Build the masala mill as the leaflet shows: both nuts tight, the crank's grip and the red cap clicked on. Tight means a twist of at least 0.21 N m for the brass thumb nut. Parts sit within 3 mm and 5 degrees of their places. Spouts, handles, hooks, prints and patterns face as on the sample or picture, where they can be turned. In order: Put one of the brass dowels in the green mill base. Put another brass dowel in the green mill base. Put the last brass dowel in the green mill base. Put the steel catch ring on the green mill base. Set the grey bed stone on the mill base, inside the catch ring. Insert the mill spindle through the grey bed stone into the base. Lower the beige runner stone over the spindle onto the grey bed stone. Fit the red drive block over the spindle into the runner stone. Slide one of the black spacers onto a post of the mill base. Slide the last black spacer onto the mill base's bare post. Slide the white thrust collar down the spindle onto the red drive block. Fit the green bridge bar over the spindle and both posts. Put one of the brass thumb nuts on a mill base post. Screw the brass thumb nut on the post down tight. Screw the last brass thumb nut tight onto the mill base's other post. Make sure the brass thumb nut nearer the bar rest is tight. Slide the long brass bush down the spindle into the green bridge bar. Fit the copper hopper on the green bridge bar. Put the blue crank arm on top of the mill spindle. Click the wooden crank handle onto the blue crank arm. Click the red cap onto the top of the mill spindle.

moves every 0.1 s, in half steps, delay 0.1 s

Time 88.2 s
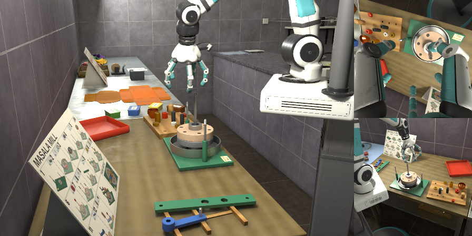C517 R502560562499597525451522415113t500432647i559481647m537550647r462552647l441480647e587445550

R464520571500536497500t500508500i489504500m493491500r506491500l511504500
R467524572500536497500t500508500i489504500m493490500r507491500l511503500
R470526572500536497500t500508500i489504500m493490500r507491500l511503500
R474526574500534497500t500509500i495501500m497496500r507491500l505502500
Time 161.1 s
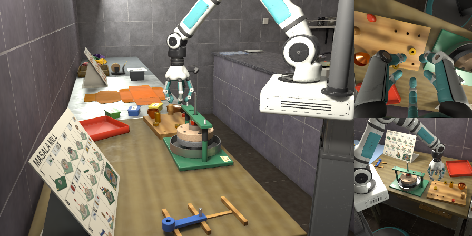C517 R498594609500600499460499408049t500464646i530491645m518525645r482525646l471491645e560461577

R502586499
R502564499
R503542500501500502500r499501500
R503522500l499500500
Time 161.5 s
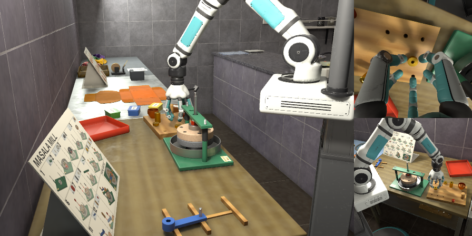C517 R498611609500600499460499408052t500465646i533489647m520528646r480527647l468489647e553469580

R503510500
hold
R503500500
hold
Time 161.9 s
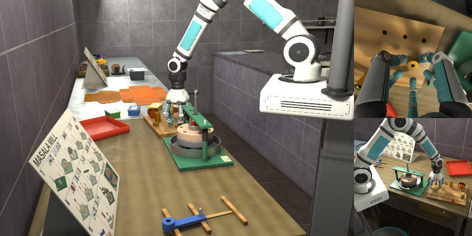C517 R498614609500600500460500408053t500466646i533489647m520528646r480528647l467489647e552470581

hold
R502506499t500501500i498501500m499499500r501498500l501501500
R502512499t500504500i495502500m497496500r503495500l505502500
R503518500t500504500
R503518500t500504500i495502500m497496500r504496500l505501500
